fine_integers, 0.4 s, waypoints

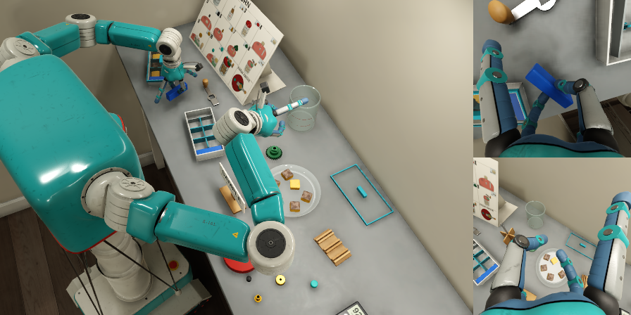R 492 -259 334, 82 11 -56, -18 -88 -43, 23, tips 0 -18 123, 96 0 109, 0 18 123, -94 0 110. L 465 214 60, 0 -1 -100, 9 -100 1, 15, tips 0 14 122, 89 0 115, 0 -15 122, -89 0 115. Base. Camera -82 -775 1272, 36 43 -83, 77 -63 1
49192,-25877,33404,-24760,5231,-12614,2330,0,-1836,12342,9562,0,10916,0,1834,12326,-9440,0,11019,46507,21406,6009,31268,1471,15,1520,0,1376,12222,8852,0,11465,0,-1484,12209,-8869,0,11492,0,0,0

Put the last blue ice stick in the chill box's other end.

49194,-25928,33388,-24759,5232,-12612,2341,0,-1820,12337,9588,0,10911,0,1845,12323,-9738,0,10723,46896,13674,9282,31128,-3193,-21,54,0,551,11802,7858,0,12017,0,-285,11582,-8532,0,11741,-14,0,5
